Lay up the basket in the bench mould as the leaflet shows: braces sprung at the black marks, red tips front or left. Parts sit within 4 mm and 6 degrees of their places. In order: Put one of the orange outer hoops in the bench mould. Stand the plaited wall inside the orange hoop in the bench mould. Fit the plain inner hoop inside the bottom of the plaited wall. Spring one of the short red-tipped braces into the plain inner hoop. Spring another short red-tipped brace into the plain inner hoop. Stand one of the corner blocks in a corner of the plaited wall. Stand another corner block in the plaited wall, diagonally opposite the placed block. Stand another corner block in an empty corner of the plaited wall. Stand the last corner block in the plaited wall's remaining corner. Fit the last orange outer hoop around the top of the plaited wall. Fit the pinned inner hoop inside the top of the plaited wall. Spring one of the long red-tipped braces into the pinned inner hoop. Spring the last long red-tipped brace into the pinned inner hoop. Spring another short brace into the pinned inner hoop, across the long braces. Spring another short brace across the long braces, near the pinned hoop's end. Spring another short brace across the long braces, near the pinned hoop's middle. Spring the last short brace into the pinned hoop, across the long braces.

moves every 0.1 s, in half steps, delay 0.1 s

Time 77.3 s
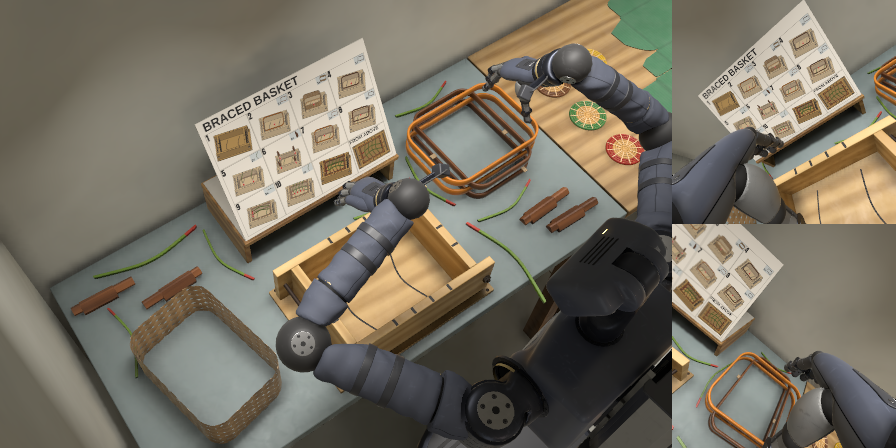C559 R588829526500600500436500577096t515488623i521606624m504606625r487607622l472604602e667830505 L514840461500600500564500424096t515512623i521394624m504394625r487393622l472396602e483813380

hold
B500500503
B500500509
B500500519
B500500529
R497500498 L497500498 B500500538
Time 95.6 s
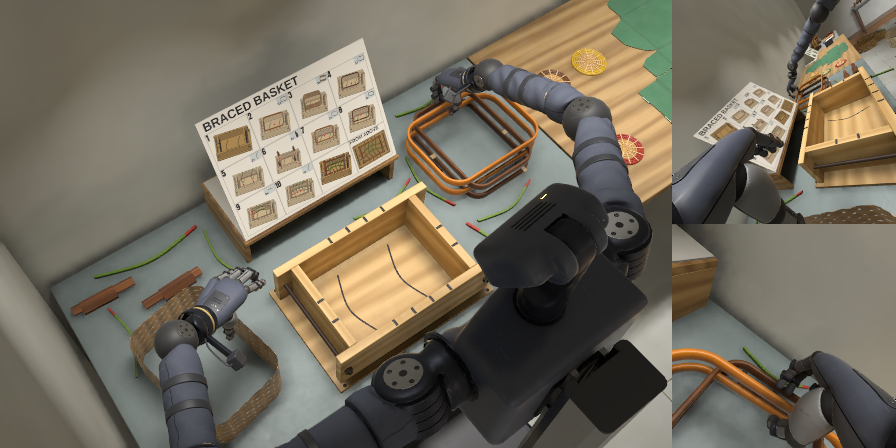C559 R566893577500600500441500581033t515523624i524572625m507571625r490540566l479539560e621811498 L452845411515595527455531416096t515512623i521394624m504394625r487393622l472396602e456795306

Ri500495500m500495500
Rt500504500i500495500m500495500
Rt500504500i500495500m500495500
Rt500504500i500495500m500495500
Rt500504500i500494500m500495500
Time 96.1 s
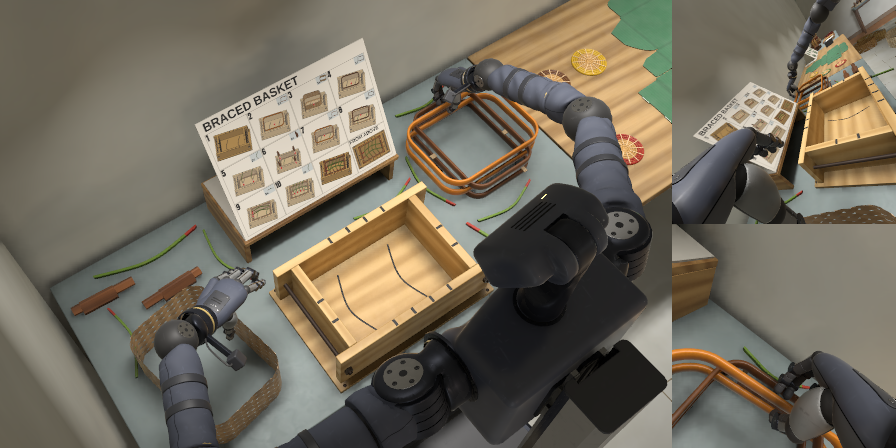C559 R566893577500600500441500581018t515530624i524563626m507563625r490540566l479539560e621811498 L452845411515595527455531416096t515512623i521394624m504394625r487393622l472396602e456795306

Rt500504500i500494500m500495500
Rt499504500i500494500m500494500
Rt499504500i500494500m500494500
Rt500505500i500494500m500494500
Rt500505500i500495500m500495500
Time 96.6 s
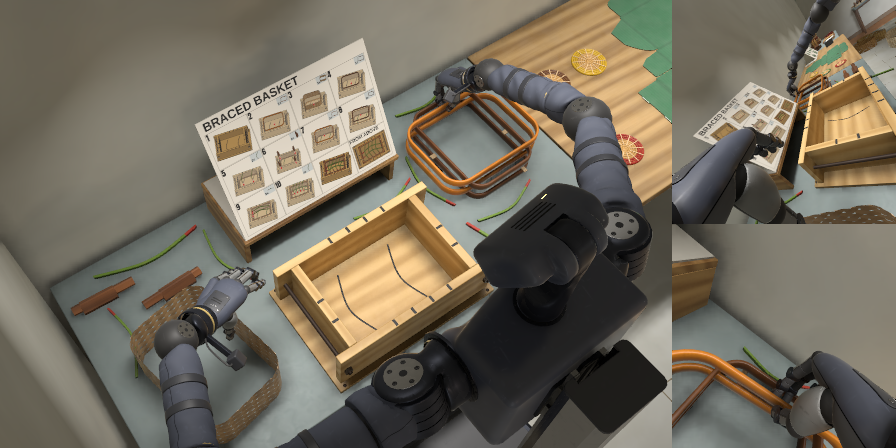C559 R566893577500600500441500581005t515535625i524555626m507555626r490540566l479539560e621811498 L452845411515595527455531416096t515512623i521394624m504394625r487393622l472396602e456795306

R500500500t501507498i499496498m499497498
Rt502519492i497491495m499491494r500501498l500500498
Rt504531485i496486493m498486491r500500497
Rt504532483i496484492m499485491r500500497l501500497
R500498500t504532484i496483492m497484491r500500497
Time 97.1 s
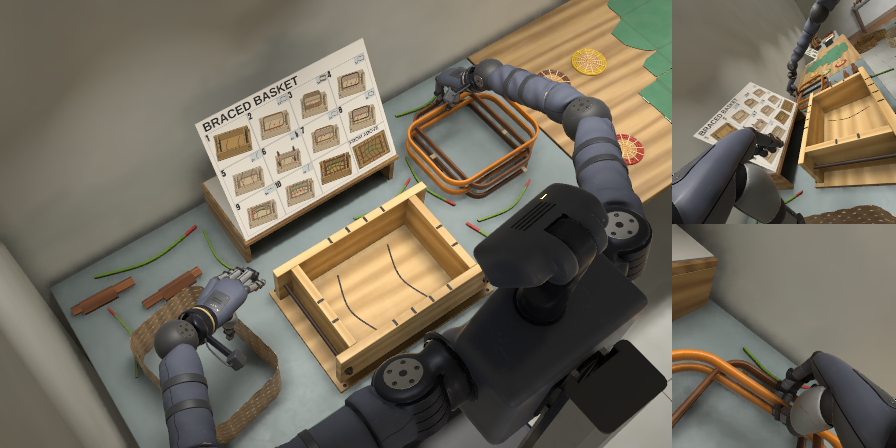C559 R566893577500600500441500581000t515538624i524553625m508553625r490540564l479539558e621811498 L452845411515595527455531416096t515512623i521394624m504394625r487393622l472396602e456795306

R500492500r500500497l501500498
R500486500i495485493r500500497l500500498e503484502
R500474500i501483492r500500497l500500498e508474502
R500462500
R500450500i498484493r500501497l500501498
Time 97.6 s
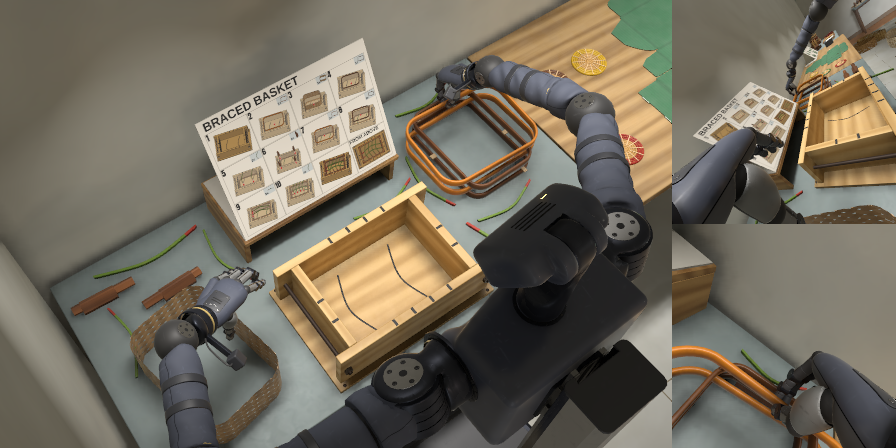C559 R566889577500600500441500581000t516537624i521552625m508552625r490540560l479540554e622808499 L452845411515595527455531416096t515512623i521394624m504394625r487393622l472396602e456795306

R500442500
R500438500
R501444498t503533484i500483492m497486492r500501499l500501498
R501466498
hold
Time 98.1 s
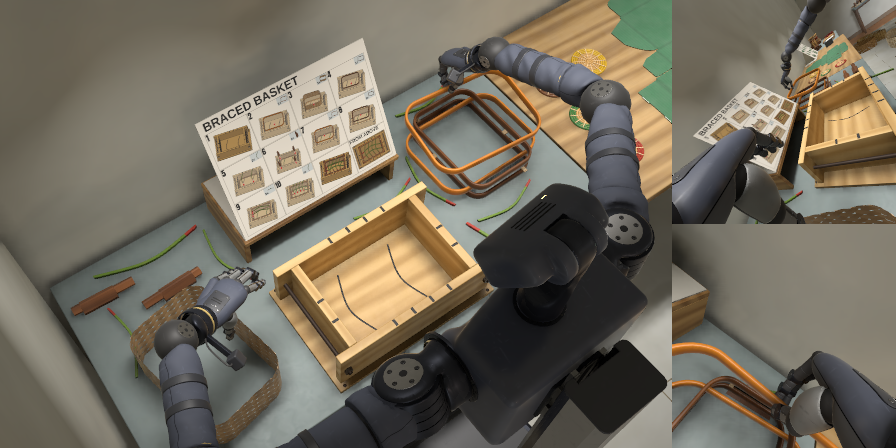C559 R566874577500600500441500581000t516537624i523552625m508552625r490541557l478541552e627799499 L452845411515595527455531416096t515512623i521394624m504394625r487393622l472396602e456795306

R500498500t501533484i495488495r499501499
Rt503533483i494492496m496484490
Rl502498502
Rt505533484m497484491
Ri498488495
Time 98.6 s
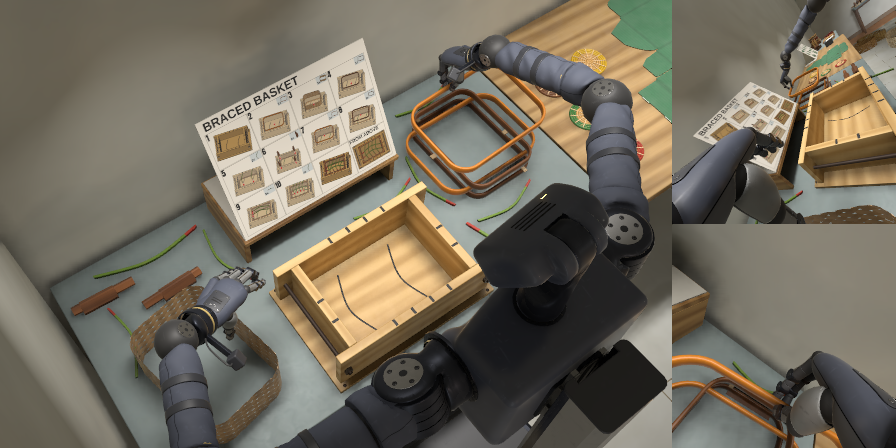C559 R566874577500600500441500581000t514538624i523553625m506552625r490542556l479540552e627799499 L452845411515595527455531416096t515512623i521394624m504394625r487393622l472396602e456795306

Rt503531485r500501499l501498502
Ri498486494m500485492
R500500500
hold
hold
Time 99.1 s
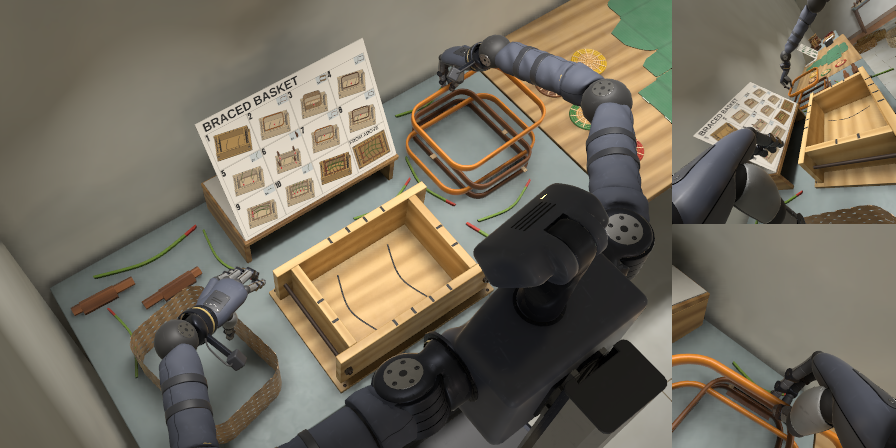C559 R566874577500600500441500581000t514537624i526552625m506553625r490543556l479538554e627799499 L452845411515595527455531416096t515512623i521394624m504394625r487393622l472396602e456795306

hold
hold
R500468500502500501500
R500436500502500504500e522464499
R503410499503500507500e529454494
R502400497504500509500e536458491
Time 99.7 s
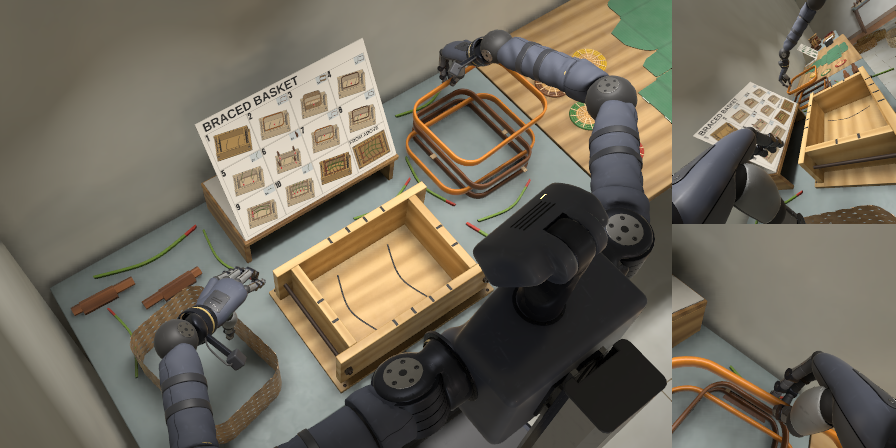C559 R565867577499600501442498581000t514537624i526551625m506553625r490543556l479538554e630795499 L452845411515595527455531416096t515512623i521394624m504394625r487393622l472396602e456795306

R502392497505500510500e541460487
R500394493505498510500e536460487
R492402479505498510500
R480410460505500510500
R469426439507500511500
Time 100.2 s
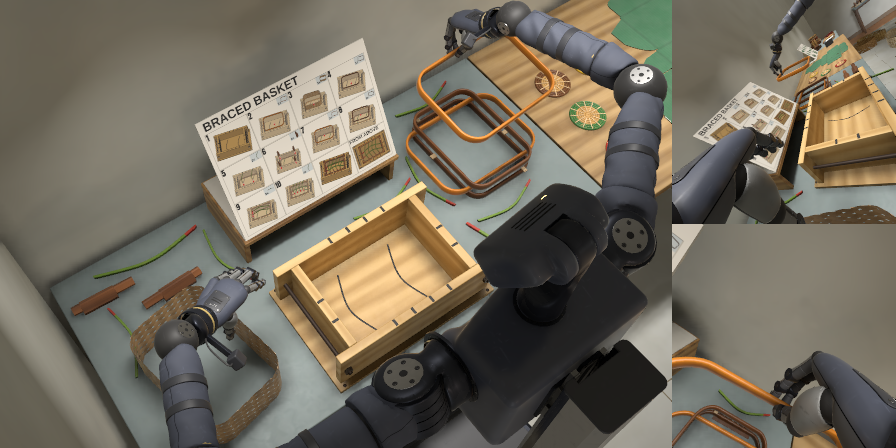C559 R565840575489599506441489580000t514537624i526551625m506553625r490543556l479538554e640784496 L452846411515595527455531416096t515512623i521394624m504394625r487393622l472396602e456795306

R462444425505500510500
R456464415505500510500e531482484
R452474410505500510500e524486487
R451486407504498512500e517496492
R451492407504498512500e510498495
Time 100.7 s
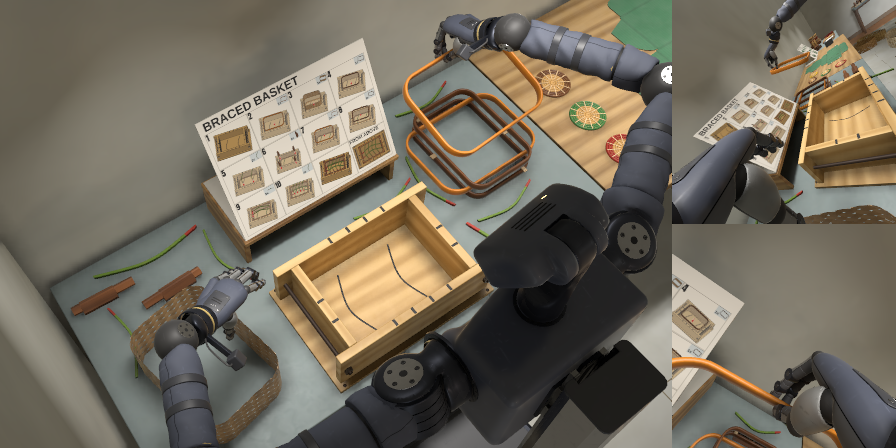C559 R554826555479597513443478579000t514537624i526551625m506553625r490543556l479538554e649779492 L452845411515595527455531416096t515512623i521394624m504394625r487393622l472396602e456795306

R451496407505500510500
R450498406505500510500
R450502406504500512500
R450502406504500512500
R452502405505498510500e471500513
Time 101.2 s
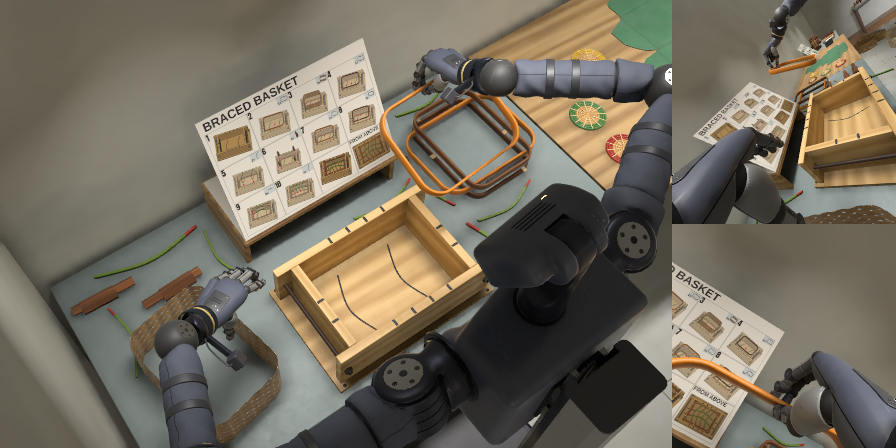C559 R541825530469593518446467577000t514537624i526551625m506553625r490543556l479538554e649780492 L452845411515595527455531416096t515512623i521394624m504394625r487393622l472396602e456795306

R451500407505498510500e460496515
R450500406505500510500e448498520
R450502406505500510500e434500520
R450502406505500510500e428500522
R451502407505500510500e416502519
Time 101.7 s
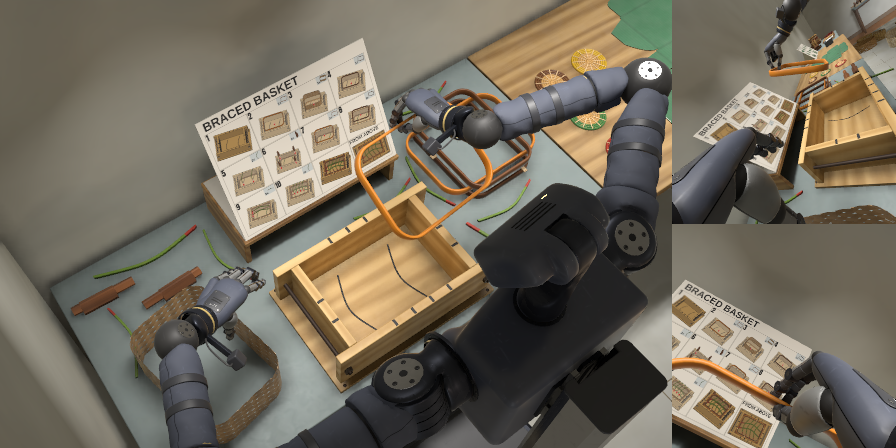C559 R528825505459588523450457575000t513537624i526551625m506553625r490543556l479538554e637780496 L452845411515595527455531416096t515512623i521394624m504394625r487393622l472396602e456795306

R451502407505498510500e403504513
R451504407505498510500e394504508
R453506408505500510500e386512503
R455512416505500510500e388516495
R468526441503500507500e415522493
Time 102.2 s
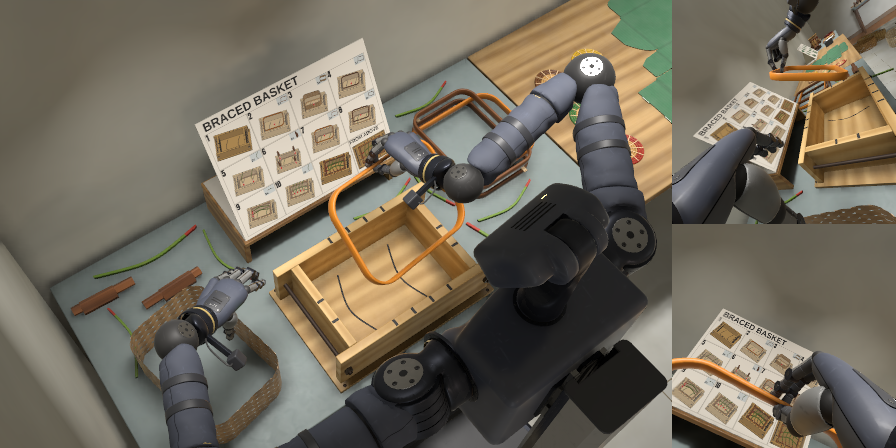C559 R514825480451582528454448572000t513537624i526551625m506553625r490543556l479538554e610781499 L452845411515595527455531416096t515512623i521394624m504394625r487393622l472396602e456795306

R485538467502500504500e449528495
R496526488
hold
hold
hold
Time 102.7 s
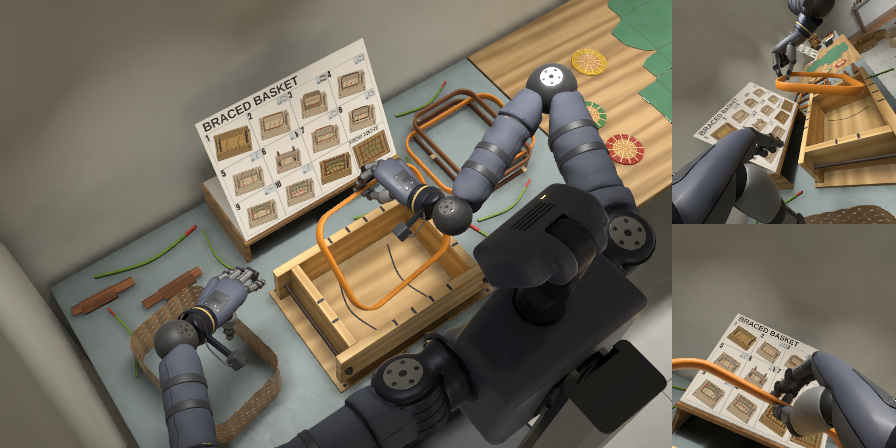C559 R510831471447580529456445571000t513537624i526551625m506553625r490543556l479538554e598786498 L452845411515595527455531416096t515512623i521394624m504394625r487393622l472396602e456795306

R498500499502502501500
R496504500501506503500
R498530499
R502558497e483538497
R505580496e480548497
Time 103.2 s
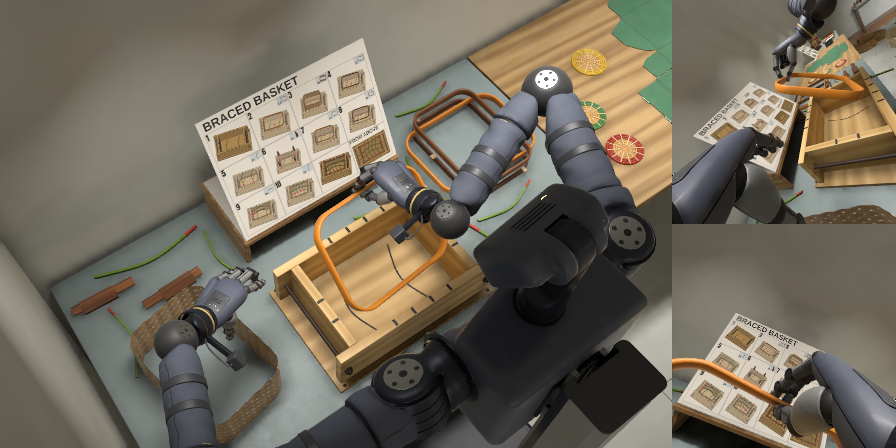C559 R509834471447579531459444572000t513537624i526551625m506553625r490543556l479538554e595789497 L452845411515595527455531416096t515512623i521394624m504394625r487393622l472396602e456795306

R505590496e483554494
R503596495e482560491
R503594495501500498500e483560490
R505576491504506493500e474556484
R505556489507512488500e462542482
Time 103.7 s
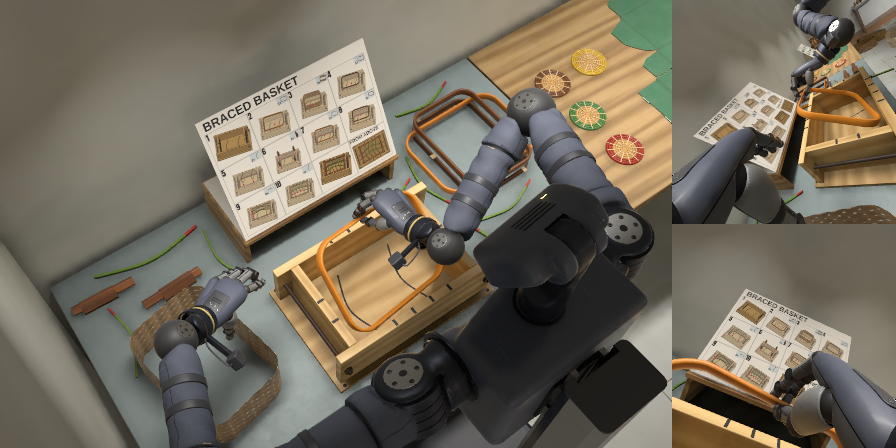C559 R510858470448579532459444572000t513537624i526551625m506553625r490543556l479538554e591803496 L452845411515595527455531416096t515512623i521394624m504394625r487393622l472396602e456795306

R502546489510516483500e454536476
R499546490508516479500e455532475
R496548495502514478500
R495550501496512479500e486536484
R495542504492506483500e504536490
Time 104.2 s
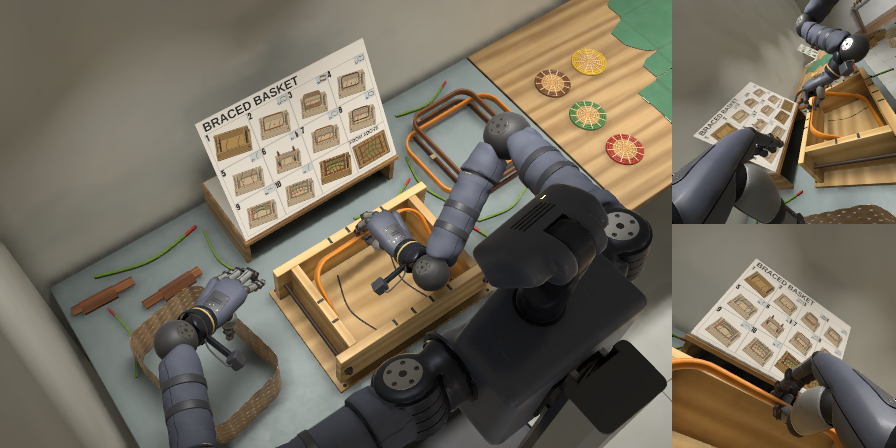C559 R511872468465584542459446573000t513537624i526551625m506553626r490543556l479538554e580813490 L452845411515595527455531416096t515512623i521394624m504394625r487393622l472396602e456795306

R497530505490502489500e514524499
R500514504491500495500e512508503
Re506504501
hold
hold
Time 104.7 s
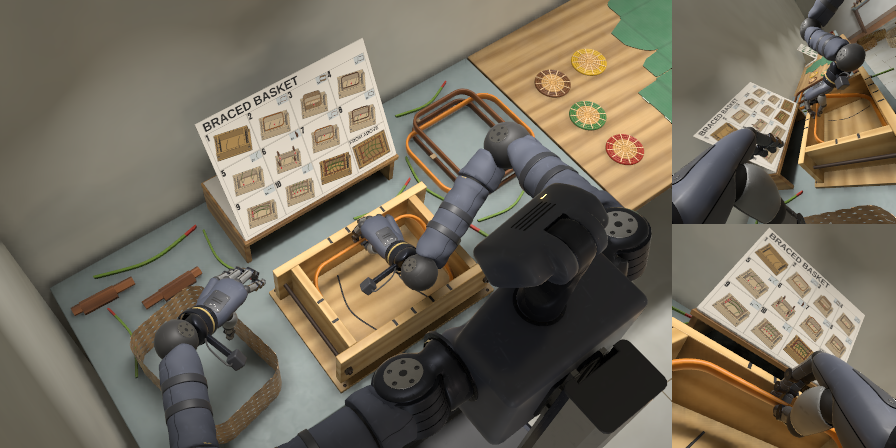C559 R510879469474589538457454578000t513538624i526551625m506553626r490543556l479538554e582819489 L452846411515595527455531416096t515512623i521394624m504394625r487393622l472396602e456795306

hold
Lr500502500
Li501500500m501500500r500520501l501508504
Li502500500r501552487l503537506
Li502500500m502500500r502562457l507561486
Lr502542447l506555457
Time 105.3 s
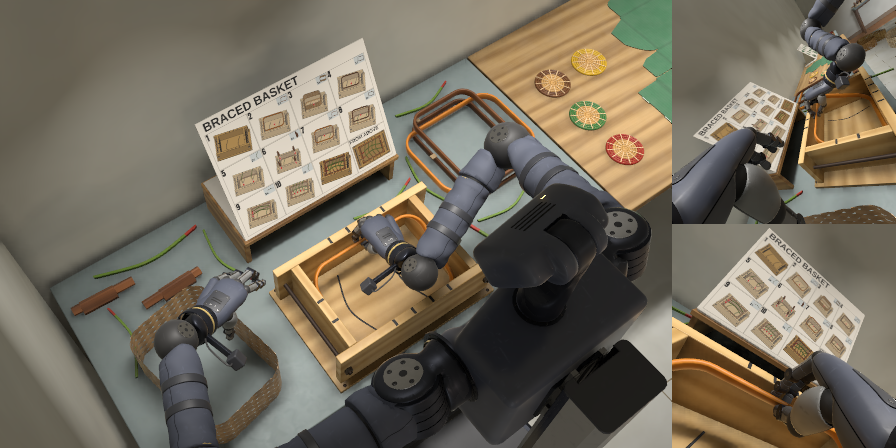C559 R510879469474589538457454578000t513538624i526551625m506553626r490543556l479538554e582819489 L452845411515595527455531416096t515512623i522395624m505394625r488432617l473420609e456795306

Lr502515460l504527453
Lr501502487l500504472
Lr500500498l500499493
R501500498t503524490i496491496m499488494l500500501 L499498502499502502500t500496501i501507501m500504500r500500497l501499497
Rt501508497i499497499m500496498l500500501 L498490508493506503500t500488501i501515501m500512500
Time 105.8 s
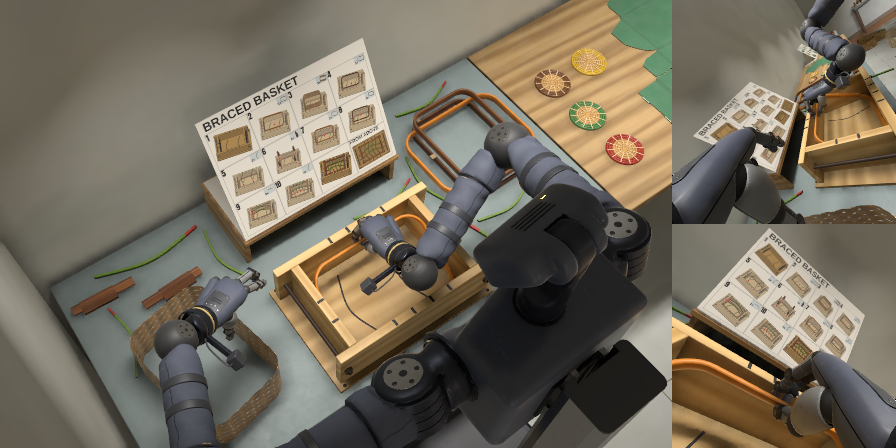C559 R510879469474589538457454578000t513538624i526551625m506553626r490543556l479538554e582819489 L452845411515595527455531416096t515512623i523395624m506394625r490460569l479462562e456795306

Rt500499500i500501500m500501500l501500500 L492488516486512508500t500489501i500514501m500512500
Rt500498500i500502500m500502500l501500500 L484518530481518512500t500487500i500511500m500512500
Rt500497500i500503500m500503500 L478554540479522515500t500488500i500511500m500512500e464528579
Rt500496500i500504500m500503500 L478572540479522515500t500487500i500511500m500512500e468526583
R500496500t501495500i499507500m500506499r500498504l500501502 L482568533481520516500t500487500i500511500m500512500
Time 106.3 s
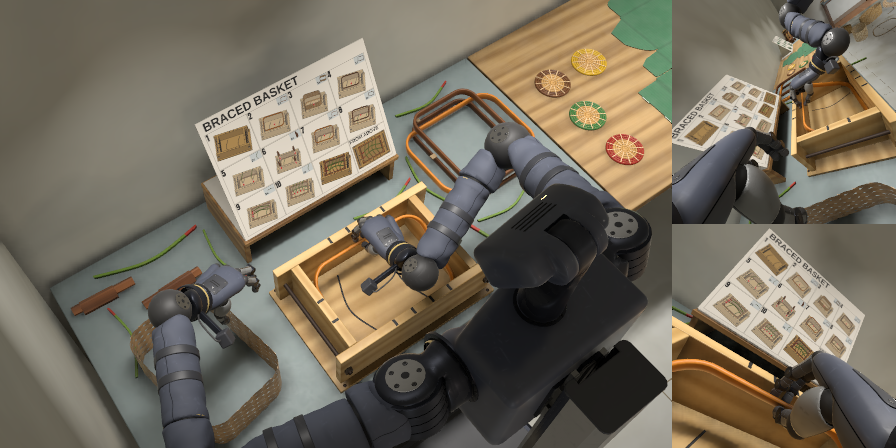C559 R510879469474589538457454578006t513535624i526555625m506557626r490543556l479538554e582819489 L448852418509599511441514421064t515493624i524416626m506413625r490460566l479461559e450800318

R505478496503500499500t502498500m500504499r500499504l500500503 L490558520484516514500t500489500i500511500m500512500
R509456489i498504500r500498507 L496544510488512512500t500490500i500505500m500510500
R514434481500500500500e498470508 L501524503t500498500i500505500m500505500
R517418475r500500503l501500501e495462509 Lt500498500i500502500m500503500
R516410477r500500502e495458509
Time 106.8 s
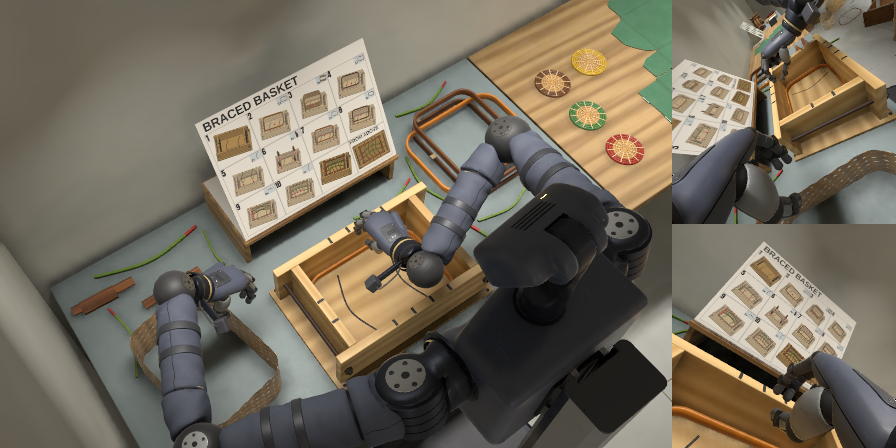C559 R513868466474589538457454577014t514532624i524561625m506561625r490540563l479538557e582815490 L446863421500600500432500427038t515480624i524428626m506427625r490460566l479461559e446805331

R511416481499500497500r500500502l500501501e494462506 Lt500493499i500504499m500504499r500499498l500500499
R507452481491498485500r500500502e497474505 Lt500499500i500501500m500501500r500499500l500501500
R504492479479492469500r500500502l500501501e501488503 L500500500500502500500t500499500i500499500l500500501
R505512480469486458500e512490507 Lr500500501l500500501
R509512482463480456500l500501501e523486512 L499500502500500500500i500499500
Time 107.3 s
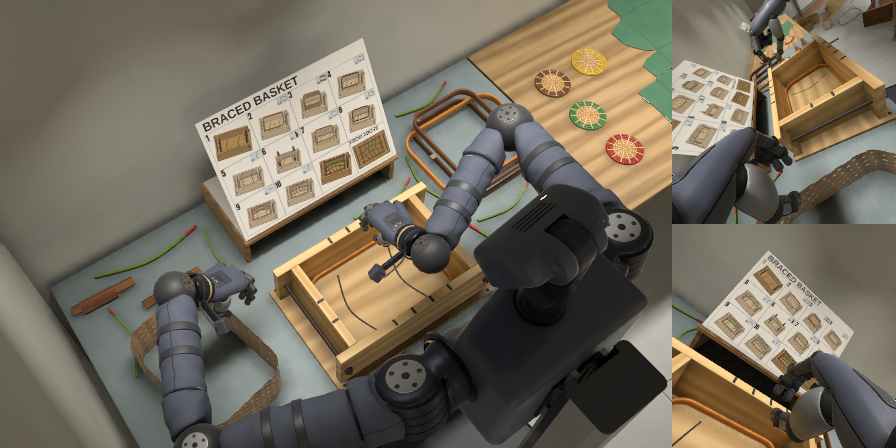C559 R516856460487595528447469579014t514532624i524561625m506561625r490540566l479539559e581808491 L446863421500600500431500428033t515478624i524429625m506429625r490459566l479461560e446805331

R515506491458472458500 L502500501
R523500500455464463500
R533494515451456472500
R541490529449452483500
R552490548453448497500
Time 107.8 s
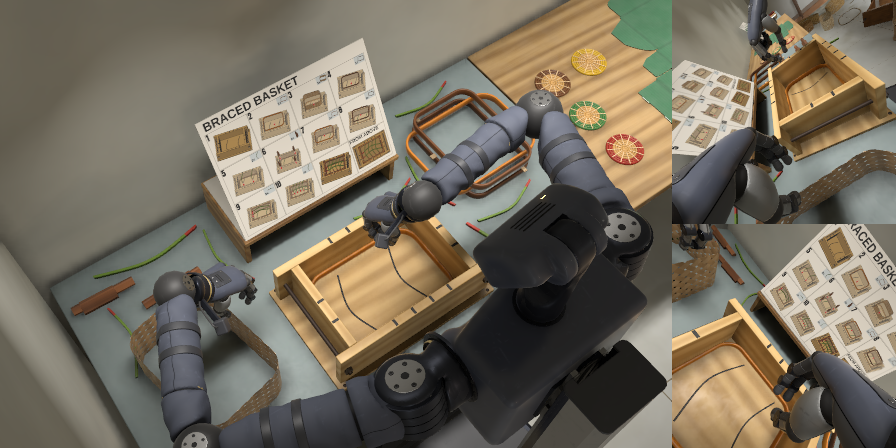C559 R523857458518598490422521559014t514532624i524561625m506561625r490540566l478539559e595804497 L446863421500600500431500427034t515478624i524429625m506429625r490460566l479461560e446805331

R564490565457446509500
R579490579467450524500
R588490586475454534500
R597492587488460539500
R600492585500468542500
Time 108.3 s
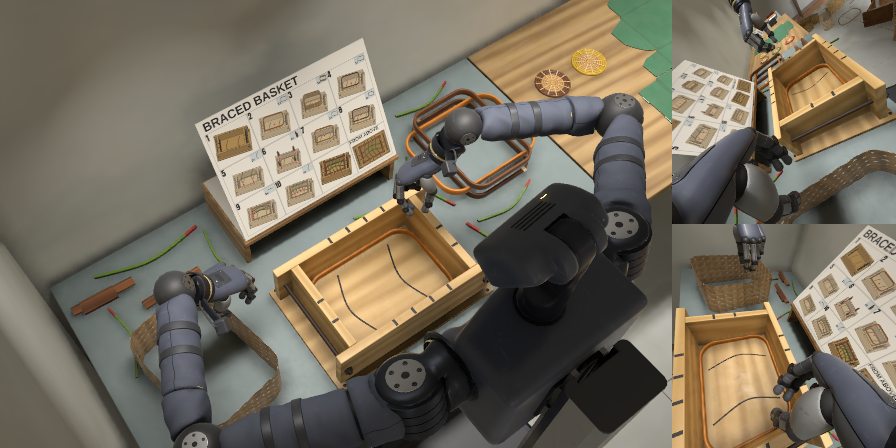C559 R542853476513594468402517511014t514532624i524561625m506561625r490540566l478539559e635807497 L446863421500600500431500427034t515478624i524429625m506429625r490460566l479461560e446805331

R603490581510474541500
R603488577517478541500
R601484569524482538500
R597480559526486535500
R585478549527488528500
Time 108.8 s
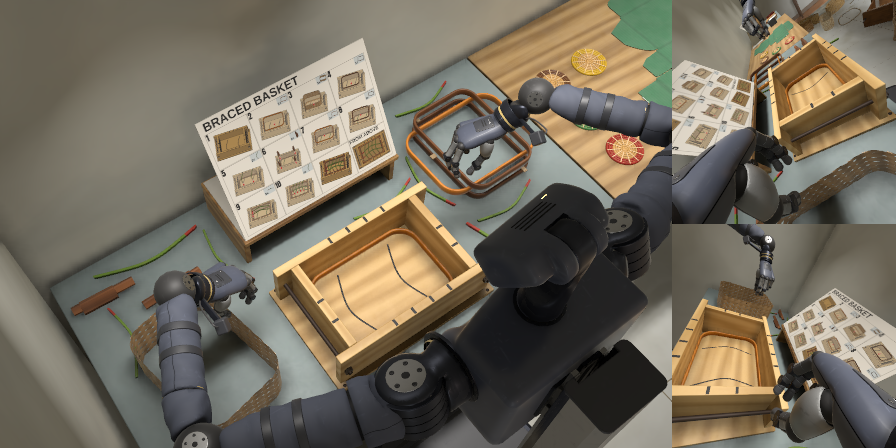C559 R567850498482597481403480489014t514532624i524561625m506561625r490540566l478539559e668803481 L446863421500600500431500427034t515478624i524429625m506429625r490460566l479461560e446805331

R568480539524492522500
R538486523516496512500
R514496508
hold
R498502499500498500500
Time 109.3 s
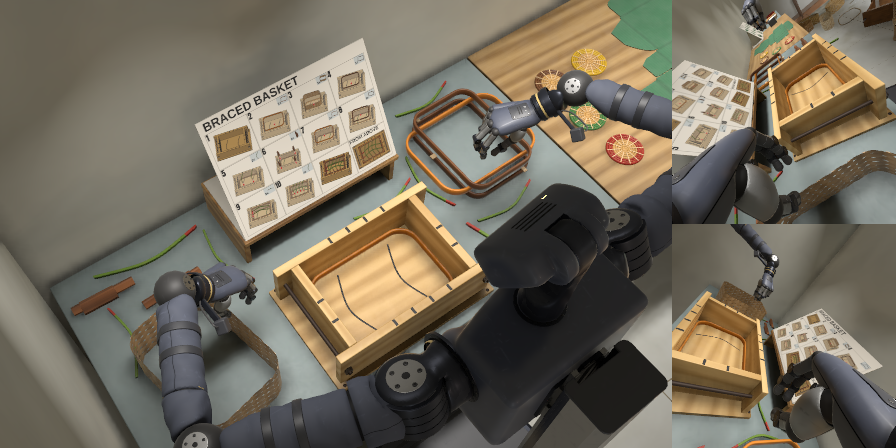C559 R579846505470595494407469481014t514532624i524561625m506561625r490540566l478539559e679796471 L446863421500600500431500427034t515478624i524429625m506429625r490460566l479461560e446805331

hold
R501500498
L500502500
L498524499
L498552499
L501566498500498500500
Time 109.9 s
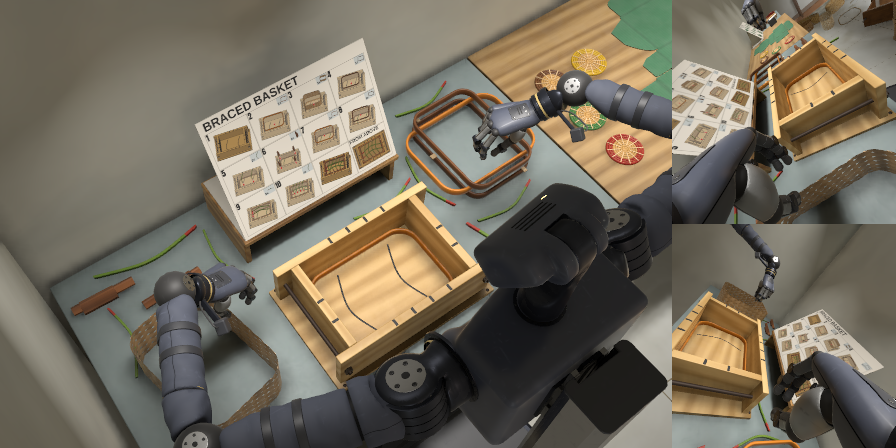C559 R579846505470595494407469480014t514532624i524561625m506561625r490540566l478539559e679796471 L446865421500600500431500427034t515478624i524429625m506429625r490460566l479461560e446806331

L501566498
L500554500
L500538500
L500520500
hold
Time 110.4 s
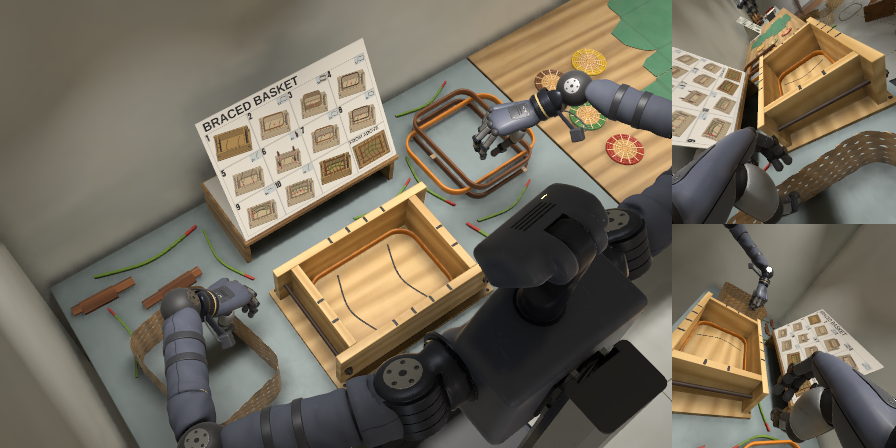C559 R579846505470595494407469480014t514532624i524561625m506561625r490540566l478539559e679796471 L446880421500600500432500427034t515478624i524429625m506429625r490460566l479461560e447811333

L500500500
hold
Lt500497500i500504500m500503500
Lt500495500i500505500m500505500
Li500505500m500505500
Lt500496500i500505500m500505500
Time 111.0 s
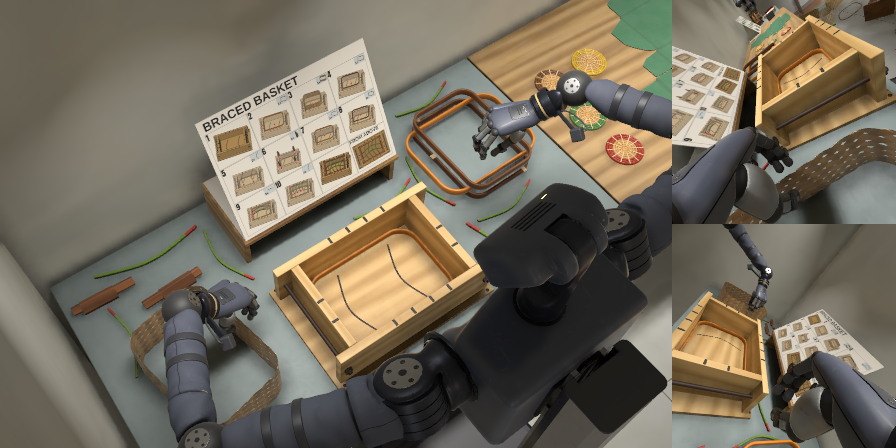C559 R579846505470595494407469480014t514532624i524561625m506561625r490540566l478539559e679796471 L446881421500600500432500427027t515474624i524433625m506433625r490460566l479461560e447811333

Lt500496500i500505500m500505500
Lt500496500i500505500m500505500
Lt500496500i500506500m500505500
Lt500496500i500506500m500505500
Lt500496500i500506500m500505500
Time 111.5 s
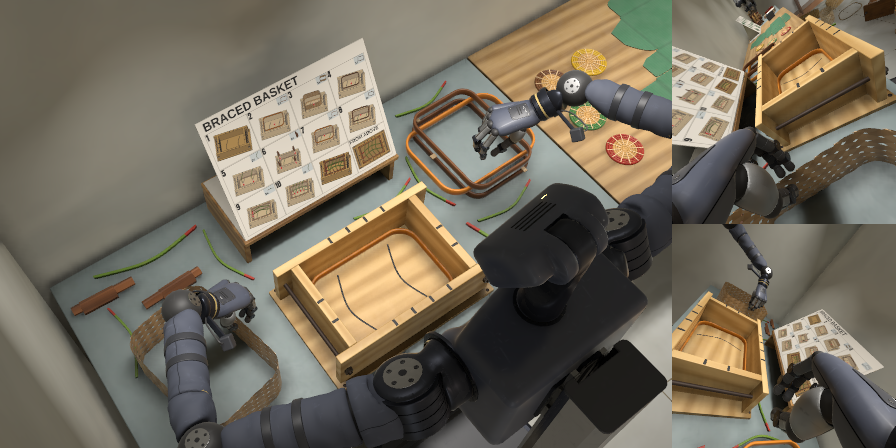C559 R579846505470595494407469480014t514532624i524561625m506561625r490540566l478539559e679796471 L446881421500600500432500427013t515469624i524440626m506440625r490460566l479461560e447811333

Lt499496500i500506500m500505500
Lt499496500i500506500m500505500
Lt500496500m500505500
Lt500495500m500504500
L500494500t501496499i499504499m500502499
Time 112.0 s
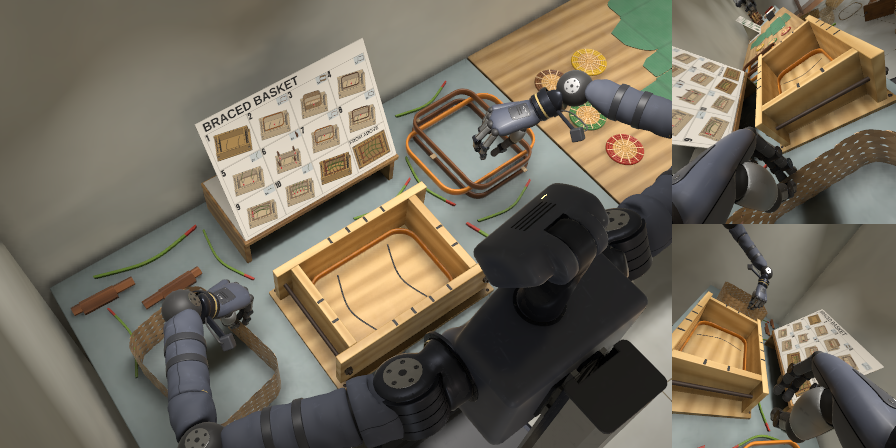C559 R579846505470595494407469480014t514532624i524561625m506561625r490540566l478539559e679796471 L446881421500600500432500427001t515464625i524448626m506447626r490460566l479461560e447811333

L500488500t502484494i497510496m500507495r500500498l500500498
L500476500t503472487i496515493m499513492r500500497l501500497e498484496
L500462500t504468483i495517491m499515491
L500442500t504468483i494517492r500500497l501499497
L501430498i494515493r500500497
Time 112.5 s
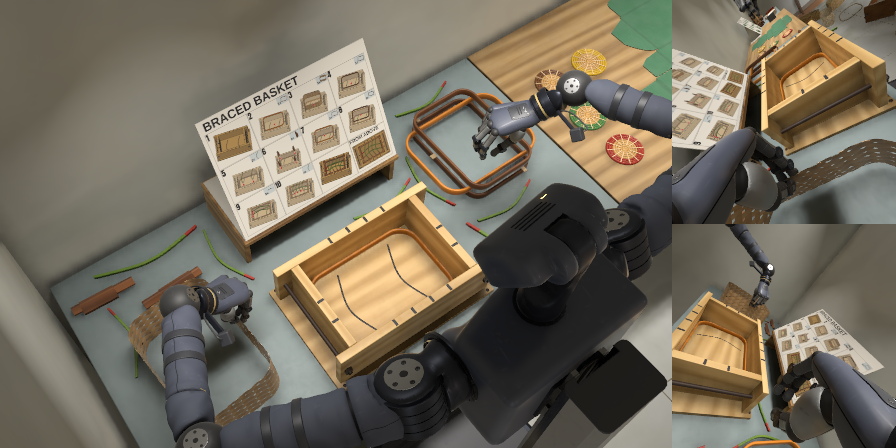C559 R579846505470595494407469480014t514532624i524561625m506561625r490540566l478539559e679796471 L446875421500600500432500427000t514462624i525451625m506449625r490460563l479461557e446809332

L501448498l500500498
Lt506468484r500500497l500500498
Li497518491l500500498
hold
Lt505468484m501513493r500499497l500499498
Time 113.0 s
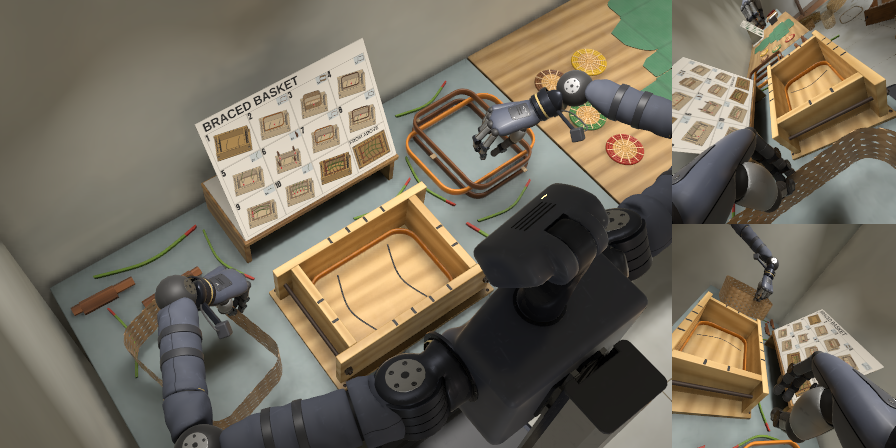C559 R579846505470595494407469480014t514532624i524561625m506561625r490540566l478539559e679796471 L446866421500600500432500427000t515461624i523449626m504450624r490460559l479460554e446806330

Li495516493
Ll502502501
Lm500514492
hold
Li495516492
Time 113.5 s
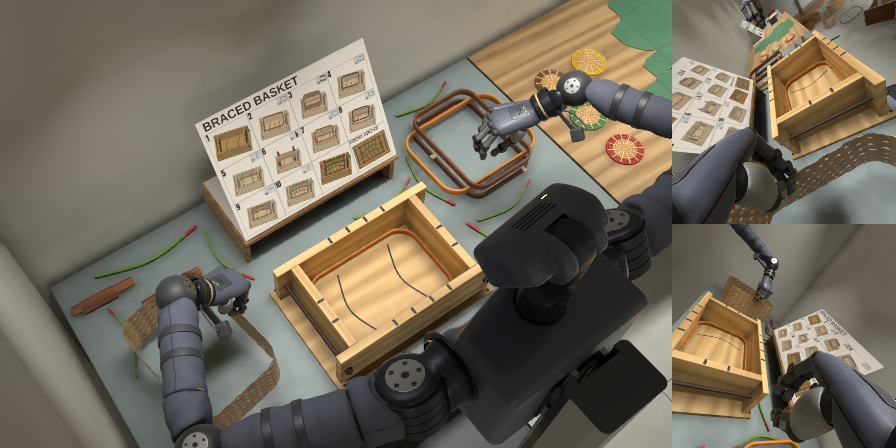C559 R579846505470595494407469480014t514532624i524561625m506561625r490540566l478539559e679796471 L446866421500600500432500427000t515462624i524450626m506449625r491459557l480462553e446806330

hold
hold
hold
hold
hold
hold
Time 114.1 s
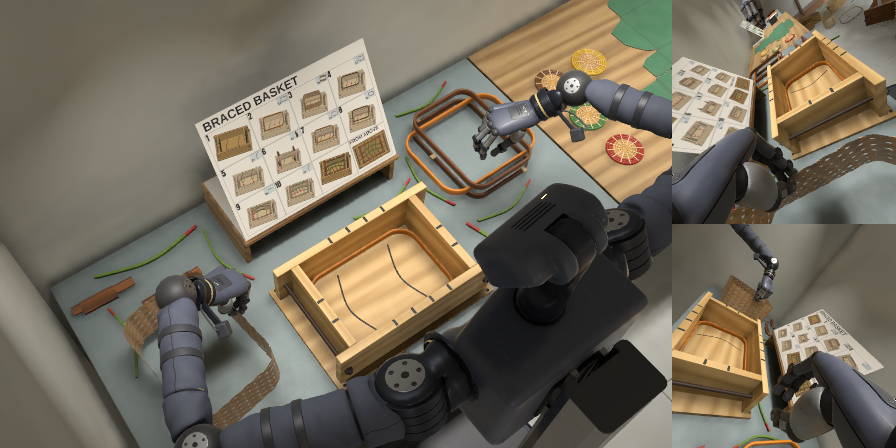C559 R579846505470595494407469480014t514532624i524561625m506561625r490540566l478539559e679796471 L446866421500600500432500427000t515462624i524451625m506449625r491459557l480462554e446806330

L500466500499494502500
L500432500499484502500
L502408501501472503500
L507400504499462502500
L529408522499456502500
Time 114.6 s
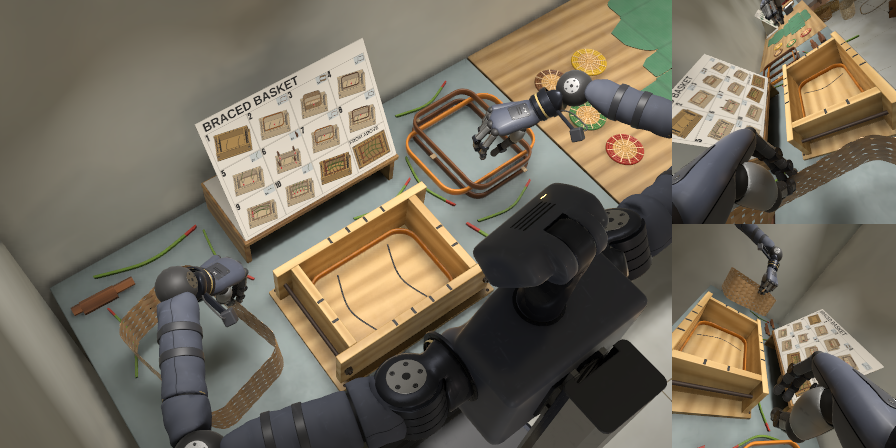C559 R579846505470595494407469480014t514532624i524561625m506561625r490540566l478539559e679796471 L446852421499600500444499417000t515462624i524451625m506449625r491459557l480462554e447802327

L551428543499456502500e494476513
L571454560497456501500
L580472568497454501500
L584488570499454502500
L584494570500456500500
